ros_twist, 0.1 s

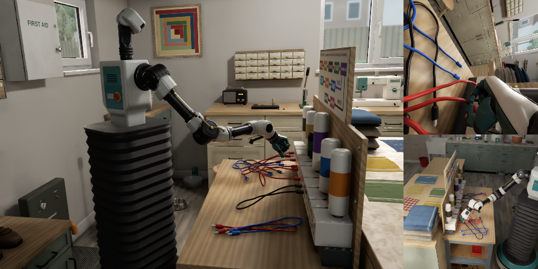R 539 -552 76, 18 -50 -84, 94 35 0, 0, tips 18 36 107, 20 49 108, 7 45 62, -10 44 56, -22 42 50. Base. Camera -1002 -1350 593, 73 65 -22, 66 -75 -4

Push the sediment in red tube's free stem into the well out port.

twist: {linear: {x: 0.011, y: -0.027, z: -0.003}, angular: {x: 0.00, y: 0.00, z: 0.00}}
gripper: {position: 0.000}
thumb: {thumb_x: 0.000, thumb_y: 0.000, thumb_z: 0.000}
index: {index_x: 0.000, index_y: 0.000, index_z: 0.000}
middle: {middle_x: 0.000, middle_y: 0.000, middle_z: 0.000}
ring: {ring_x: 0.000, ring_y: 0.000, ring_z: 0.000}
little: {little_x: 0.000, little_y: 0.000, little_z: 0.000}
cmd_vel: {linear: {x: 0.000, y: 0.000}, angular: {z: 0.00}}
